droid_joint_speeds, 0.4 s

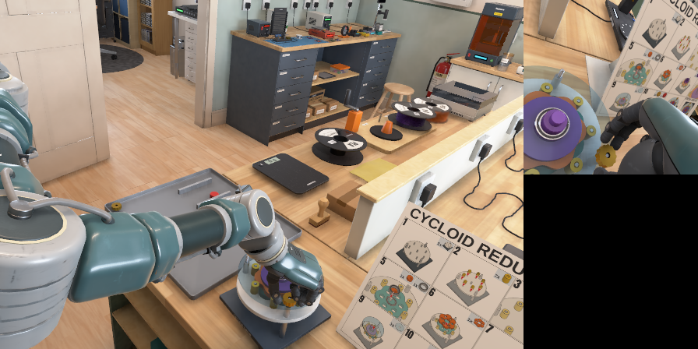R joints 80 106 -101 116 -132 49 -115, 380 -511 121, 0 0 -100, 82 -57 0, 27, tips 15 26 124, 24 68 125, 7 68 125, -10 41 66, -21 39 59. Torso joints 769. Base. Camera -46 -775 659, 65 56 -51, 70 -70 12

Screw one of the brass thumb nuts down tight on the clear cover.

[0.00, -0.01, 0.00, 0.00, -0.02, 0.04, 0.07, 0.82, 0.000, -0.003, 0.000, 0.000, -0.008, 0.000, 0.000, -0.016, 0.000, 0.000, 0.000, 0.000, 0.000, 0.000, 0.000, 0.000, 0.000, 0.000, 0.000]
